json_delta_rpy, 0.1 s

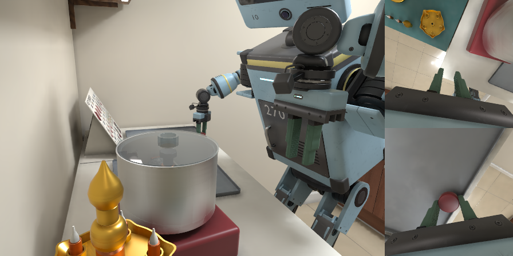R 85 -614 810, 2 1 -100, -87 -49 -2, 45. L 389 313 1080, 1 0 -100, 2 -100 0, 27. Base. Camera 770 636 1261, -43 -86 -28, -90 44 2

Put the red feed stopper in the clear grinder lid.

{"right": {"position": {"x": 0.0, "y": 0.0, "z": 6.0}, "grip": 0.32}}
